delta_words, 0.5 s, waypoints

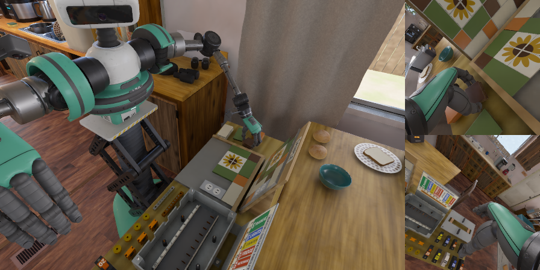R -218 265 163, 0 100 -1, 85 0 -53, 96, tips 15 -12 123, 21 106 124, 4 106 125, -13 107 122, -28 104 102. L 254 726 784, 0 100 1, -68 0 73, 49, tips 15 -14 125, 24 -78 125, 6 -78 125, -9 -40 65, -21 -40 59. Base. Camera 1556, 1 66 75, 100 -2 0

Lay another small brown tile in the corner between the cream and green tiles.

R right 0 L left 4 up 9 near 5 tipaway 0 close 17t501487498i499506499m500507499r500500497l500500497 B500500500
